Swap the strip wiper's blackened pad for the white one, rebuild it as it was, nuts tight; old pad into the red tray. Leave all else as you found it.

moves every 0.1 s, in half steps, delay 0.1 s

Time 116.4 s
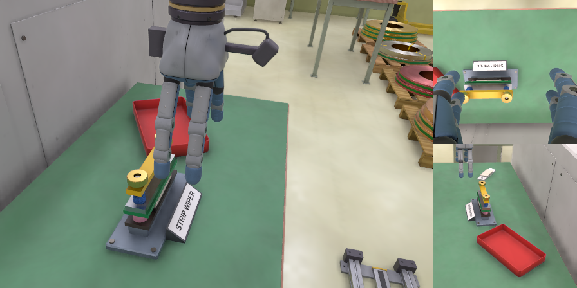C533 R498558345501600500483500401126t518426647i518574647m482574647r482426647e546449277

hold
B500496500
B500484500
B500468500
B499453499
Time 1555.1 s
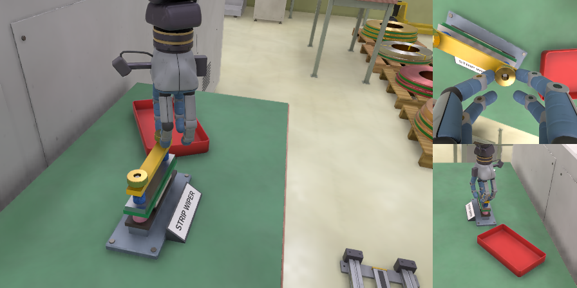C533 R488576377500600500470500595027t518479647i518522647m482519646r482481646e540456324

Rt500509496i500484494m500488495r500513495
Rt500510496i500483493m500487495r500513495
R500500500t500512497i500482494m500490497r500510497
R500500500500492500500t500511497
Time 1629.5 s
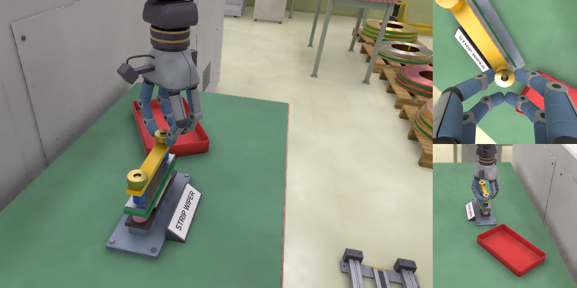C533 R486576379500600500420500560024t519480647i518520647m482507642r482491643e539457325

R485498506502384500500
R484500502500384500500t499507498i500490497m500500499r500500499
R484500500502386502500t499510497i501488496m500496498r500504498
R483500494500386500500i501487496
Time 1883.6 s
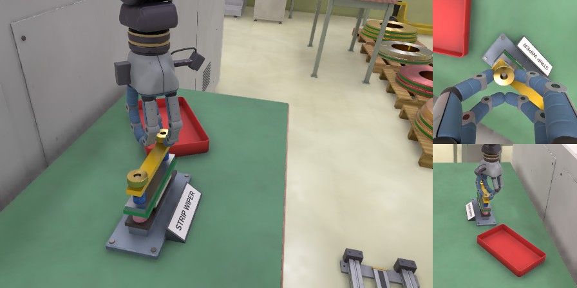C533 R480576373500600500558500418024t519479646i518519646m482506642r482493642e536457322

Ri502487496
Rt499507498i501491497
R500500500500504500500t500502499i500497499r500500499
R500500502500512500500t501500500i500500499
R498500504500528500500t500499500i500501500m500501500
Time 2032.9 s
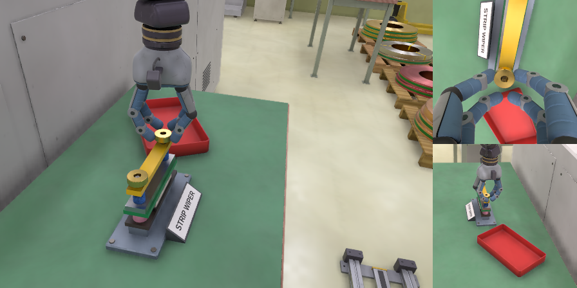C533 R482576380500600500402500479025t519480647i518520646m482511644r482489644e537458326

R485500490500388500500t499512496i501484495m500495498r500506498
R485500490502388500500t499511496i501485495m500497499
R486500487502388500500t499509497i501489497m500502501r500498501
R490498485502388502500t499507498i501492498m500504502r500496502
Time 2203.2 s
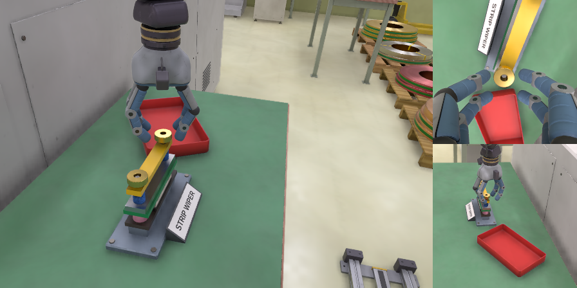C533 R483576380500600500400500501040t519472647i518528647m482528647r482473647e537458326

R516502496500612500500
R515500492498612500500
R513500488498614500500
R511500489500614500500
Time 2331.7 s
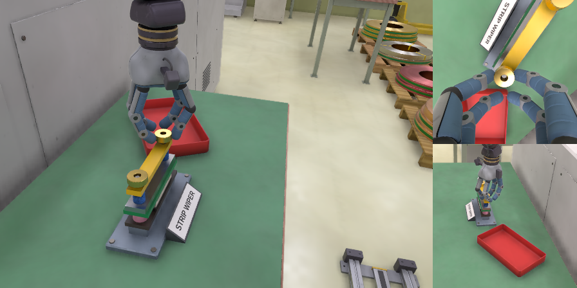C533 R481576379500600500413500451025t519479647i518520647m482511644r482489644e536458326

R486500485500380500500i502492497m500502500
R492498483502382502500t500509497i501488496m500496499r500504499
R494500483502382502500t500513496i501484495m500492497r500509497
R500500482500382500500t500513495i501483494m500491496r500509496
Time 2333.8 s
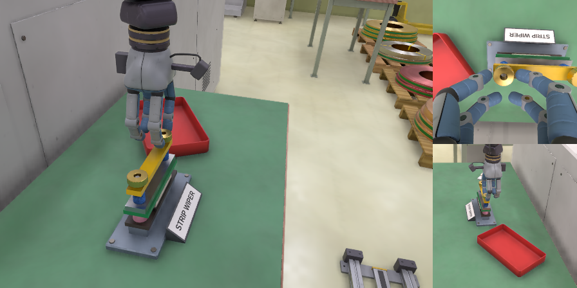C533 R479576377500600500469500405038t519472647i518526647m482518644r482482644e535458325

R510500515500618500500
R514500513498618500500t500501500m500505501r500495501
R515500510498618500500
R517502506500616498500r500498500
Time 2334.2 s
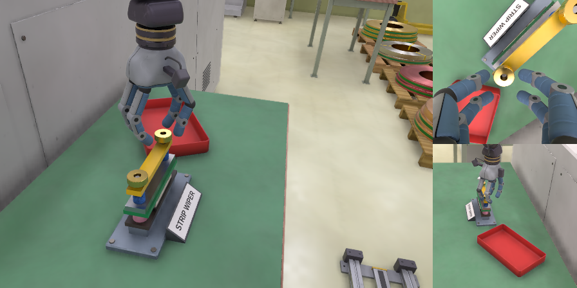C533 R481576380500600500409500459040t519472647i518527647m482527646r482473646e536458326

R518500502500616498500m500501500
R518500498498618500500r500499500
R518500496498618500500
R515500494500618500500
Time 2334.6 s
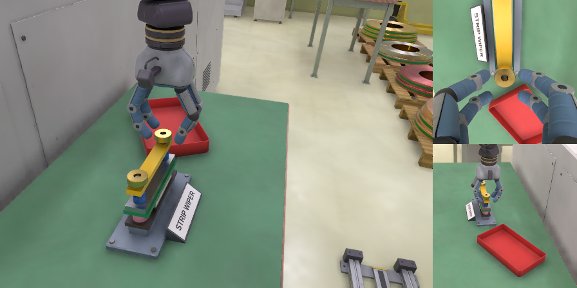C533 R485576380500600500408500539040t519472647i518528647m482528646r482472646e538457325

R513500490500618500500
R511500487500618500500
R508500485498610500500
R505500489498572500500
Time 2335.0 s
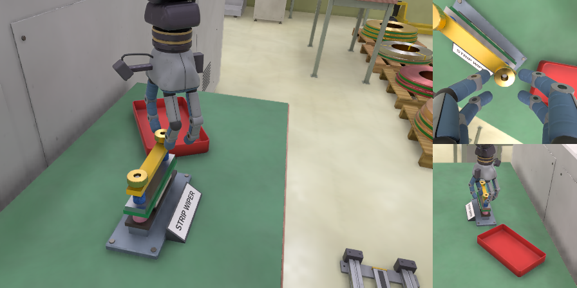C533 R487576377500600500464500593040t519472647i518528647m482528646r482472646e540456323

R502500496500530500500
hold
hold
Rt500502500i500498500m500499500r500501500
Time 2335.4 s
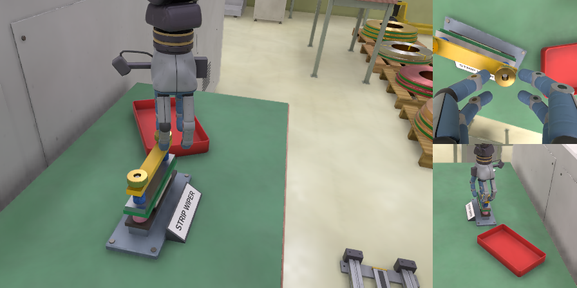C533 R488576377500600500477500597039t519472647i518527647m482528646r482472646e540455323

Rt500506500i500495500m500495500r500505500
Rm500492500r500508500
Rt500506500i500495500m500496500r500504500
Rt500506500i500495500m500496500r500504500
Rt500502500i500498500m500499500r500501500
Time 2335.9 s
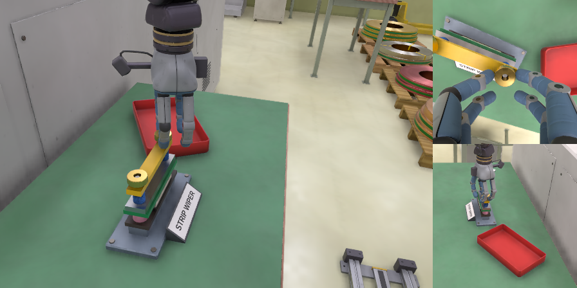C533 R488576377500600500477500597028t519478647i518523647m482522646r482478646e540455323

Rt500503498i500494498m500494498r500506498
Rt500507497i500488496m500489497r500511497
R500500500500498500500t500511496i500483494m500485495r500516495
R500500502500490500500r500512496
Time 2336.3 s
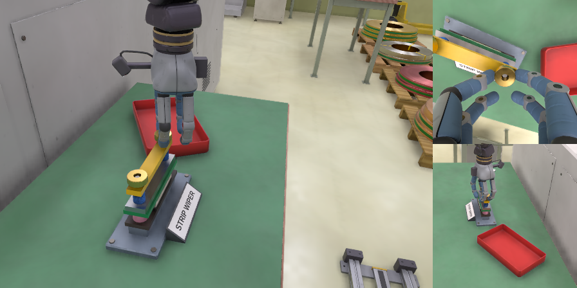C533 R488576377500600500477500597025t519480646i518521646m482512644r482488644e540455323

R498500502500478500500t500512496i500482494m500491497r500509497
R497498506500458500500r500504499
R497498508500440500500m500497499
R495500511500418500500i500484494m500498499r500502499
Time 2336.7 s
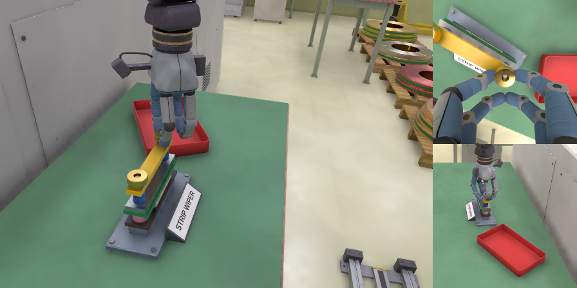C533 R487576378500600500452500588024t520481646i518520646m482507642r482493642e540456324

R491500511500402500500t499510497i500486495m500499500r500501500
R487500510500394500500t499509497i500487496m500501501r500499500
R485500508502394500500i500487496m500502501r500498501
R487498508502392502500t499507498i500489497m500502501r500498501
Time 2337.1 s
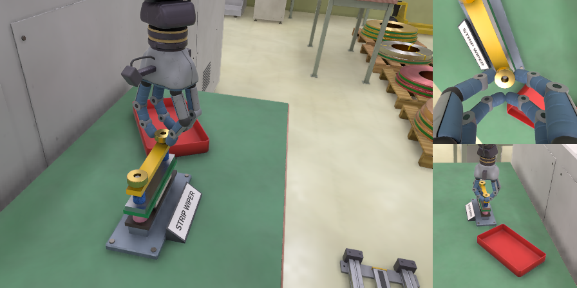C533 R485576379500600500407500536024t520481646i518520646m482508643r482492643e538457325

R485498506502392502500i501490497m500503501r500497501
R484500502502392500500t499507498i501491498
R484500500502394500500t499507498i501492498m500503501r500497501
R485500496500394500500t499506498i501494498m500503501r500496501
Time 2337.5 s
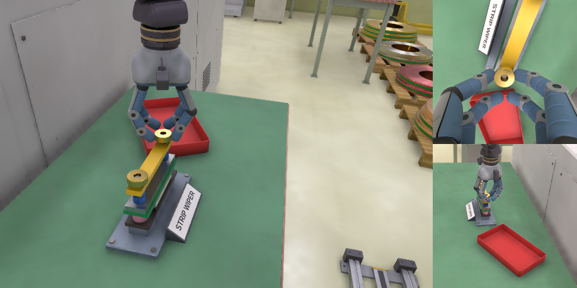C533 R482576380500600500407500463024t519480647i518520647m482510644r482490644e536458326

R485500492500392502500t499505498i501494498m500504501r500496501
R486500487502392502500i501493498m500502501r500498501
R490500485502392500500t499506498i501493498m500501500
R492500485502394500500t499510497i501489497m500496499r500504499
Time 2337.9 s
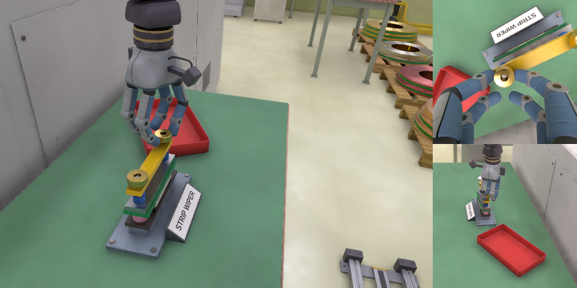C533 R480576378500600500449500414025t519479647i518520646m482513645r482486645e536458325

R494500485500394500500t499512496i501487496m500493497r500508497
R500498484500394500500t500513496i501486495m500492497
R498500484500396500500i501486495r500506498
R502500486500410500500t500511496i501487495m500499499r500501499
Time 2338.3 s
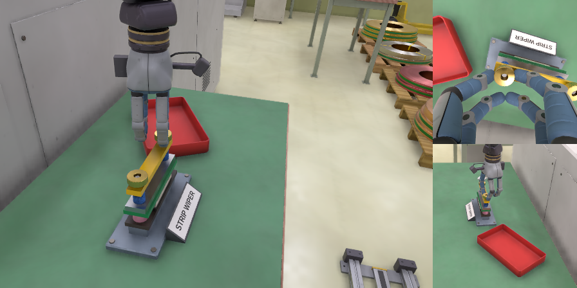C533 R479576375500600500529500404024t519480647i518520646m482507642r482493642e535457323

R503500490500432500500t499509497i501489497m500502501r500498501
R503500494500460502500t499508497i501491497m500504501r500496501
Rt499507498i501492498m500504502r500496502
Ri501493498
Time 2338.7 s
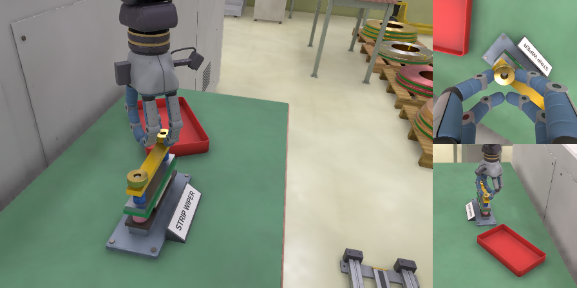C533 R480576373500600500558500419024t519480647i518520646m482509643r482491643e536457322

Ri501491497r500499500
Rt500507498i501493498m500499500
R500500500500506500500t500502499i500498499
R498500500500514500500t500499500i500501500m500500499
R496500502500528500500m500501500r500499500
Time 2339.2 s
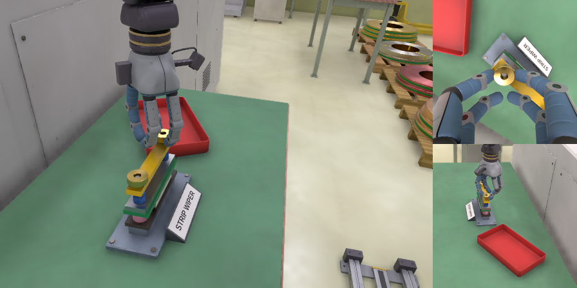C533 R480576373500600500554500416026t519478647i518521646m482510644r482489643e536457322

R497500506500546500500i500501500m500502500
R497500512500574500500t500499500i500501500m500502500r500498501
R498500516498598498500t500497500i500503500m500504500r500496501
R500500516498612498500t500493499i500507500m500511501r500489501
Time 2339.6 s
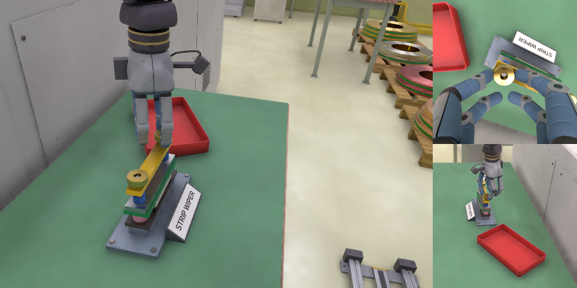C533 R479576375500600500510500400030t519477647i518522647m482512644r482488644e535458323

R502500516498616500500m500513502r500487502
R506500515500616500500t500497500i500504500m500512503r500488502
R510502515500616500500m500508502
R514500513500616500500r500496501
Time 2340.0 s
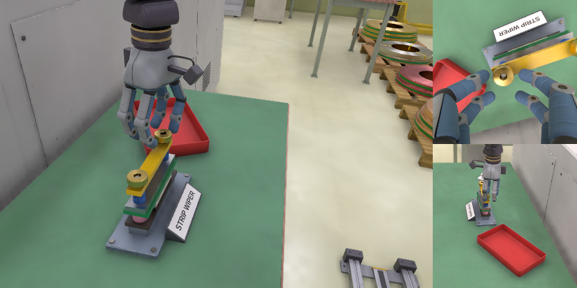C533 R480576378500600500443500418041t519471647i518528647m482525646r482475646e535458325

R515500510498616500500
R515500506498616500500r500498500
R517502504498616500500m500501500
R518500500500616500500r500499500
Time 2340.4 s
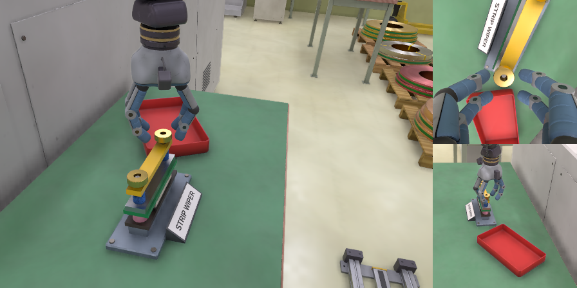C533 R483576380500600500400500496041t519472647i518528647m482527646r482472646e537458326

R518500498498616498500
R515500492498616498500
R515500490500616500500
R513500486500616500500
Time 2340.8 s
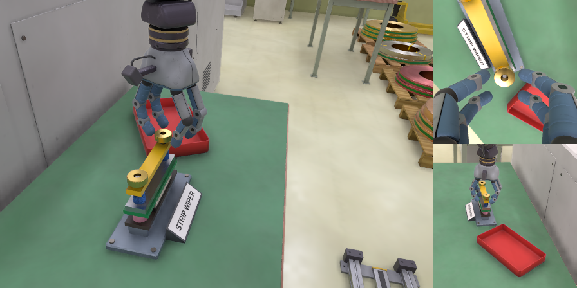C533 R486576379500600500428500570041t519472647i518528647m482528646r482472646e539456325

R508500485500616500500
R504502483498616500500
R502500484498616500500
R500500484498616500500
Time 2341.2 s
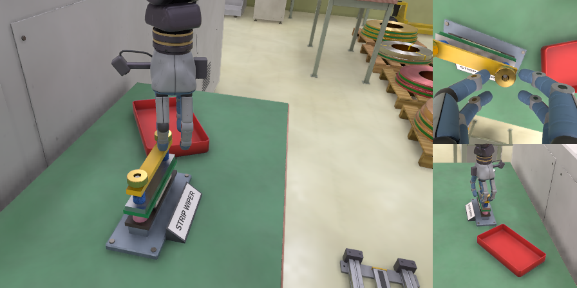C533 R488576376500600500501500600041t519472647i518528647m482528646r482472646e540455323

R496500482500616500500
R492500483500616500500
R488500485498616500500
R487500489498616500500
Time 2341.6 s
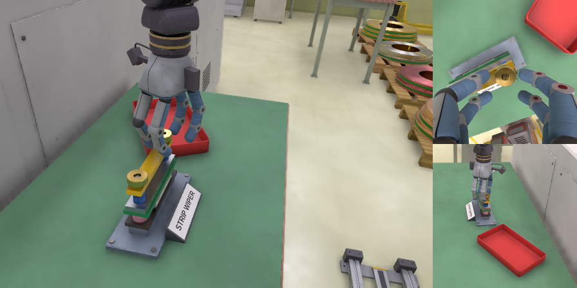C533 R487576373500600501566500575041t519472647i518528647m482528646r482472646e540455321

R485500492498616498500
R483500496498616498500
R482500498500616500500
R482500502500616500500
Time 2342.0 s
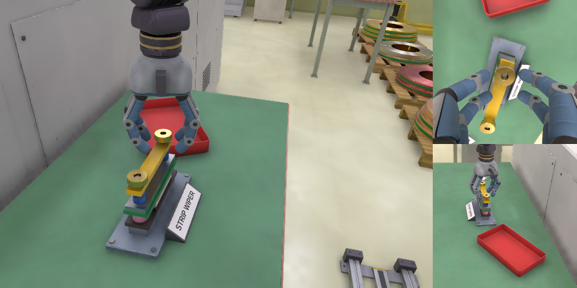C533 R483576371500600500600500503041t519472647i518528647m482528646r482472646e538455321

R484500504500608500500
R491500505498570500500
R496500502500530500500
R500500500500506500500
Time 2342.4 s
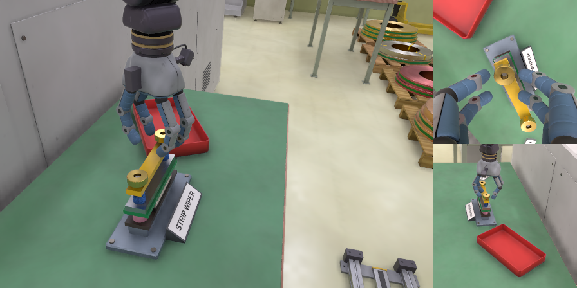C533 R481576372500600500583500445041t519472647i518528647m482528646r482472646e537456322

hold
R500500500t500503500i500498500m500499500r500501500
Rt500506500i500495500m500495500r500505500
Rm500492500r500508500
Rt500506500i500495500m500495500r500505500
